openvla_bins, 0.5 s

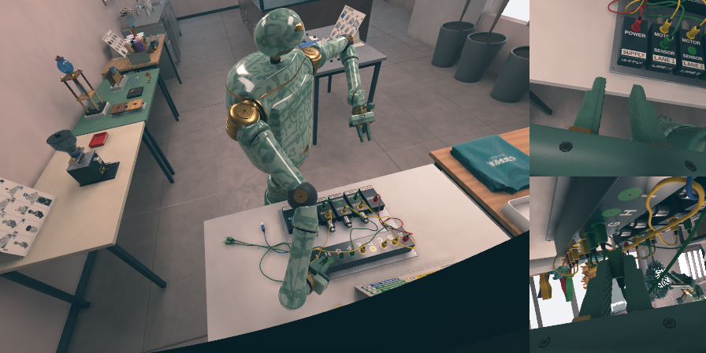R 215 307 845, 65 -20 73, -73 -44 52, 14. L 490 -182 1143, 20 98 -5, -98 20 -2, 26. Base. Camera 985, -13 -67 -73

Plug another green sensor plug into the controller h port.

148 127 154 129 130 127 0 128 128 128 128 128 128 60 128 128 128
